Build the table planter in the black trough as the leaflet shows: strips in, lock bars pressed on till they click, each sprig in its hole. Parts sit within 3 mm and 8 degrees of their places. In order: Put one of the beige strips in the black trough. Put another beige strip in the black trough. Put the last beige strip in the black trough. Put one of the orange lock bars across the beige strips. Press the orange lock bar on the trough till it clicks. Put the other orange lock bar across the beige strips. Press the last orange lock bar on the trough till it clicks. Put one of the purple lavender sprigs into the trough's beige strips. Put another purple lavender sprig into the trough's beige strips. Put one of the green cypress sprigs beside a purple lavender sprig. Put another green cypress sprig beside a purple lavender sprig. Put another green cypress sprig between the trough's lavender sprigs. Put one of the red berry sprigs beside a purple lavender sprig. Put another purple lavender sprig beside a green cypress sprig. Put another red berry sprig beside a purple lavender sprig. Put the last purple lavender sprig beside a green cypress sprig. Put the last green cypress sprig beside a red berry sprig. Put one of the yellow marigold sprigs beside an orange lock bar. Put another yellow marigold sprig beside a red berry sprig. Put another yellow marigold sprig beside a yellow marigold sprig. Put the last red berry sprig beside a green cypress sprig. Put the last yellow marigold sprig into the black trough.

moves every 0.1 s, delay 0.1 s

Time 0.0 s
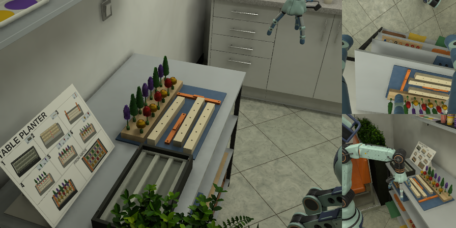C536 R618657616500600499439499421142t500418647i571541647m429541647e671595546

hold
R500497500
R500490500e500491500
R500482500e500481500
R499475501e501476500
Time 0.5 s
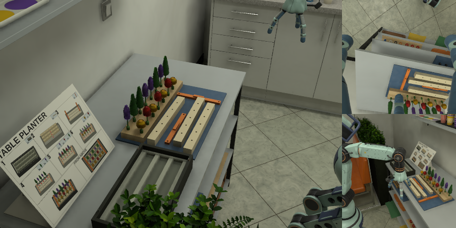C536 R618654616500600500439499421142t500418647i571541647m429541647e671594546

R498473501500500500500e500477500
R499475500e500477500
R500479500e501476500
R500480501e501475500
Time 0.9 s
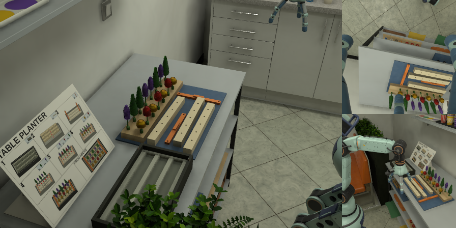C536 R618644616499600500439499421142t500418647i571541647m429541647e671584546

R500484501500500500500e501475500
R500490500e501476500
R501498499
hold
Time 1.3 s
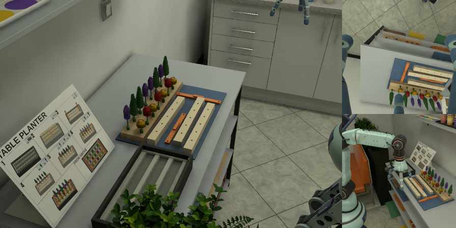C536 R618636617499600500439499421142t500418647i571541647m429541647e671573546

hold
R502497498500500500500
hold
R498500501500502500500t500507500i494497500m506497500
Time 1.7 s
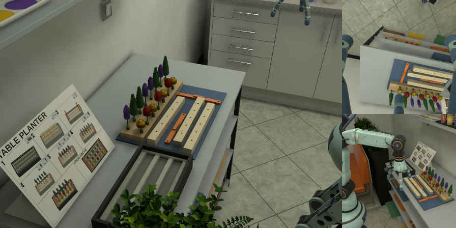C536 R618637616500600499439499421142t500418647i571541647m429541647e671573546

R499499501500508500500t500512500i490494500m510494500
R501499500500514501500t500511500i490494500m510494500
R501499500500517501500t500509499i491495499m509495499
R500499500500518501500t500506500i491495500m509495500
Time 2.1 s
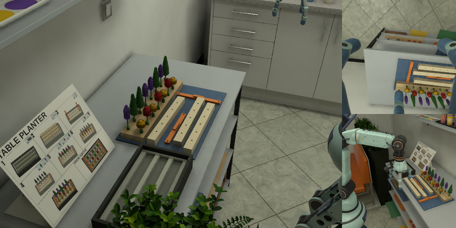C536 R618637616499600500428499430124t500430647i560535647m440535647e671573546

R499500500501518501500t500505500i490495500m510495500
R500500500501517500500t500505500i490494500m510494500
R500500499500517500500t500507500i490494500m510494500
R500500500500518501500t500508500i490494500m510494500
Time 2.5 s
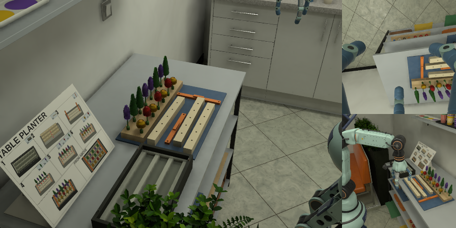C536 R618637616499600501412499452101t500437647i549529647m451529647e672572546

R500500500500518501500t500508500i490494500m510494500
R500499500500517501500t500508500i490494500m510494500
R500499500501517501500t500508500i491495500m509495500
R500500500501516501500t500509500i496497500m504497500
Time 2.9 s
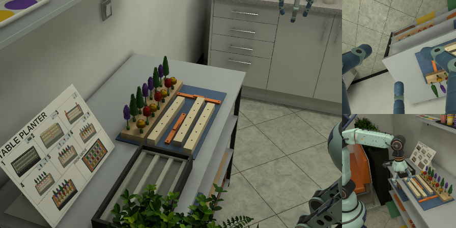C536 R618637616498600501403498477077t500447647i538522647m462522647e672572545

R500500500500509500500t500511500i497498500m503498500
R500500500500503500500t500508500
Rt500507499i488493497m512493497
Rt500504500i499500500m501500500
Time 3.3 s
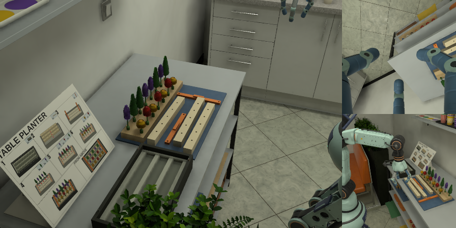C536 R618637616497600502401498489064t500458647i534519647m466519647e672572545

Rt500510498i490494497m510494497 B501501501
Rt500502500i505503501m495503501 B505504505
B514510511
B523517519
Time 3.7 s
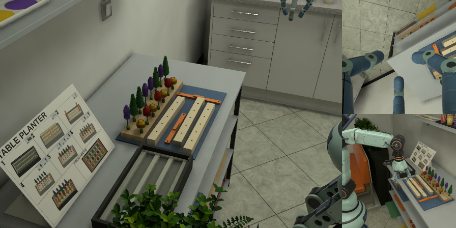C536 R617637616497600502401497488048t500466646i527515645m473515645e671572545

B531524526
B538529532
B543532536
B545535539
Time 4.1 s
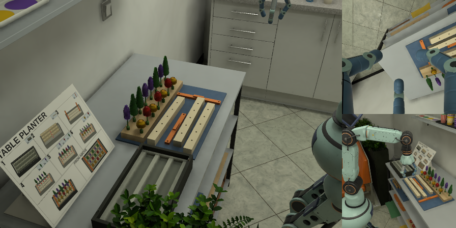C536 R591637610497600502402497480059t500463646i533519647m467519647e655572544

B546536539
B545535539
B542532536
B538529532
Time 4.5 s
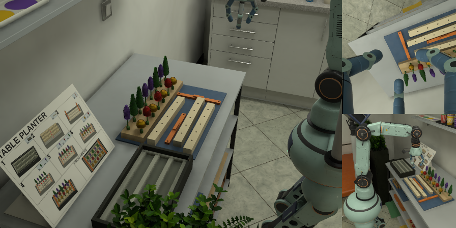C536 R557637598497600502405498468059t500463646i533519647m467519647e629572540

B532524527
B524519521
B516512514
hold
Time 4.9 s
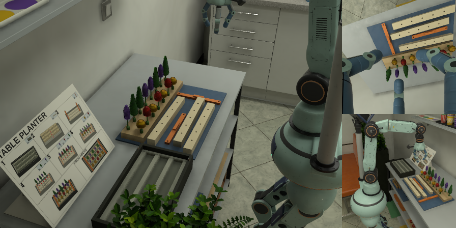C536 R537638588497600501408498461059t500463646i533519647m467519647e611572535

hold
hold
R501499500
hold
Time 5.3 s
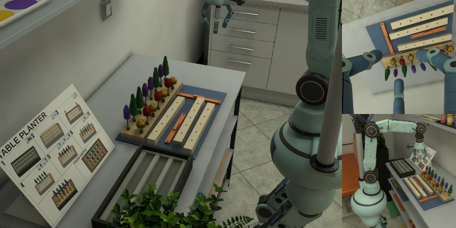C536 R537637588497600501408497461059t500463646i533519647m467519647e609572535

hold
hold
hold
hold
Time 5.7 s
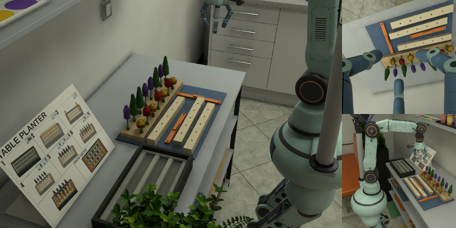C536 R536637588497600501408498461059t500463646i533519647m467519647e609572535

hold
R487519496500506500500
R474537493500513501500
R467545491499515501500
R468544491499515502500
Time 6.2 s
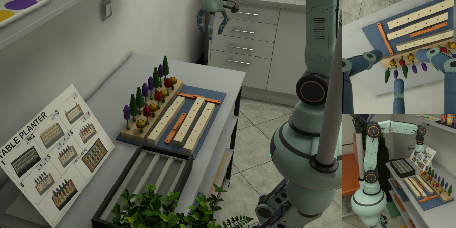C536 R531645586497600502405497470059t500463646i533519647m467519647e605573537

R469544491500515502500
R469543491500515502500
R468545491499516502500
R468544491499516502500
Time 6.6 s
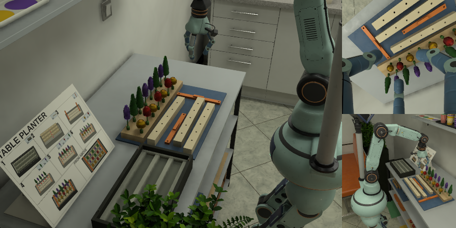C536 R517664582496600502400496492059t500463646i533519647m467519647e594576542

R468544492500515502500
R468545491500515502500
R469544491500515502500
R468544491500515502500
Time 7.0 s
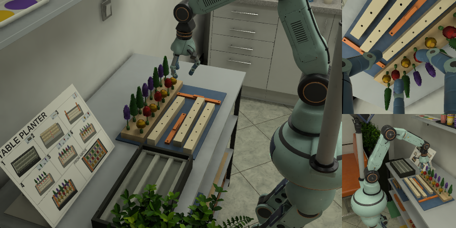C536 R503684578495600502401495515059t500463646i533519647m467519647e579583546

R468544491499515502500
R470542491499515502500
R482525495500509501500
R494509498500503501500
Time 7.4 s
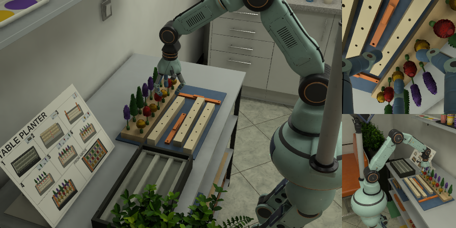C536 R490703574494600502407494537059t500463646i533519647m467519647e564593549

R499500500
hold
R503500499
R519501494
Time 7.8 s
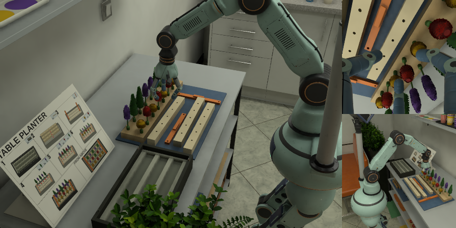C536 R489705574494600503408493540059t500463646i533519647m467519647e562595549

R532505490
R517519495
R494534503
R481543507500500500500
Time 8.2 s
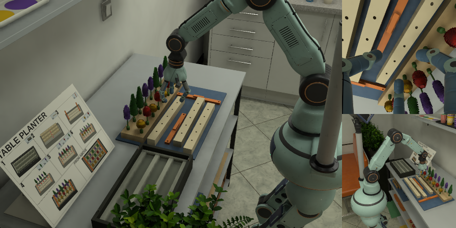C536 R497709571493600503408492540059t500463646i533519647m467519647e566592548

R480542507
R488533504
R495523502
R498519501
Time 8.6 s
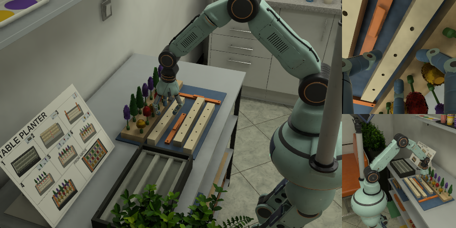C536 R490726574494600503408493540059t500463646i533519647m467519647e555603552

R499517500
R499510500
hold
hold
